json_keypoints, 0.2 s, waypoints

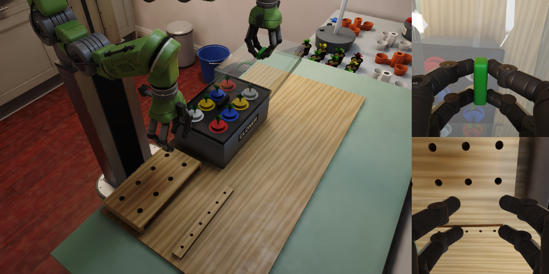R 515 -238 199, 0 0 -100, 1 100 0, 40, tips 18 -28 147, 18 28 146, -18 28 146, -18 -28 146. L 555 172 267, 0 0 -100, 100 4 0, 7, tips 19 12 145, 18 -12 145, -18 -12 145, -18 12 145. Base. Camera 934 -642 774, -43 56 -71, 82 58 -3
{"right": {"points": [515.1, -237.5, 318.7, 514.5, -267.5, 198.8, 514.9, -208.0, 198.7], "thumb": [18.2, -27.9, 146.6], "index": [18.4, 27.6, 146.3], "middle": [-18.4, 27.9, 146.3], "ring": [-18.4, -27.9, 146.4]}, "left": {"points": [555.0, 171.7, 386.7, 569.2, 172.4, 266.7, 541.8, 171.3, 266.6], "thumb": [18.6, 11.7, 145.3], "index": [18.4, -11.6, 145.4], "middle": [-18.4, -11.6, 145.5], "ring": [-18.4, 11.8, 145.4]}, "base": [0.0, 0.0, 0.000]}

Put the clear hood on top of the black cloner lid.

{"right": {"points": [514.5, -237.5, 319.0, 514.0, -267.7, 199.1, 514.3, -207.8, 198.9], "index": [18.4, 27.7, 146.2], "middle": [-18.4, 28.0, 146.2], "ring": [-18.4, -28.3, 146.3]}, "left": {"points": [538.2, 120.8, 387.0, 548.5, 120.9, 267.0, 528.5, 120.4, 266.9], "thumb": [18.6, -13.0, 131.6], "index": [18.4, 23.7, 123.7], "middle": [-18.4, 23.7, 123.1], "ring": [-18.4, -23.4, 123.0]}}
